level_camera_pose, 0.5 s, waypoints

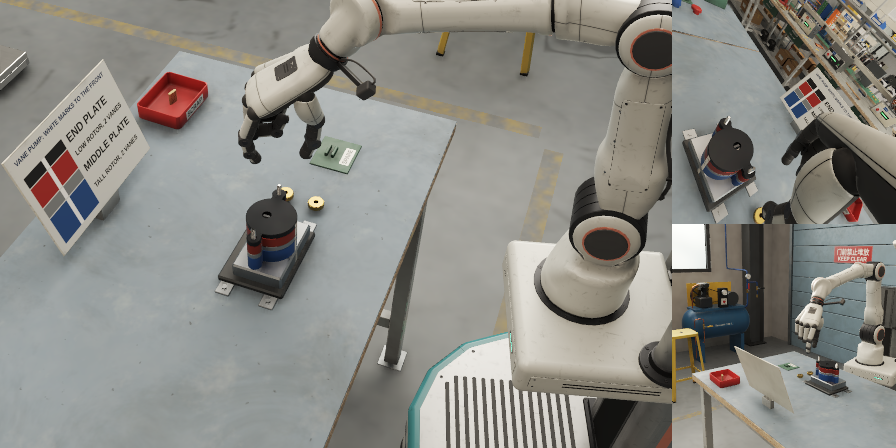R -55 930 1050, 1 100 7, -99 3 -17, 40, tips 22 25 176, 22 110 178, 9 62 106, -14 57 94, -31 56 85. Base. Camera 1097, 3 72 69, 100 -4 0
R486732512501600507401503483040t500500500i500500500m500500500r500500500l500500500 B500500500

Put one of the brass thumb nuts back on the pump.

R487737523500600500409500458028t500507500i500491500r500500501
